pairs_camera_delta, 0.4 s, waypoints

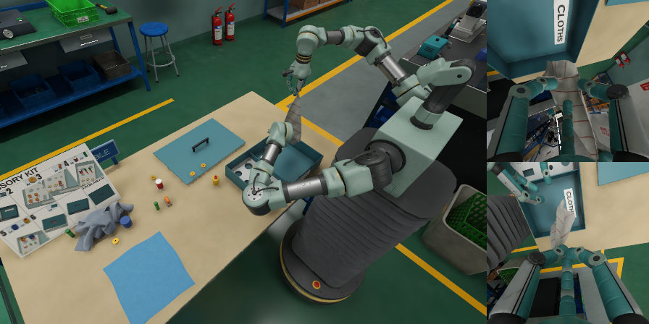R 235 -321 1135, -5 64 77, -5 -77 64, 0, tips 0 -9 148, 2 3 145, -7 3 148. L 181 -131 1179, 16 -8 98, -96 -24 14, 38, tips 0 26 146, 23 -14 146, -24 -14 146. Base. Camera 1062, 5 -64 -77

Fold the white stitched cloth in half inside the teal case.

R: position x=+0 y=+0 z=+0 grip=+46 thumb thumb_x=+0 thumb_y=+33 thumb_z=-24 index index_x=-31 index_y=-20 index_z=-31 middle middle_x=+37 middle_y=-21 middle_z=-36 | L: position x=-11 y=-10 z=+17 rotation rx=+2.0 ry=+11.8 rz=+12.4 grip=-16 thumb thumb_x=+0 thumb_y=-7 thumb_z=-2 index index_x=-10 index_y=+6 index_z=-3 middle middle_x=+9 middle_y=+5 middle_z=-3 | base forward=+0 left=+0 turn_left=+0.0
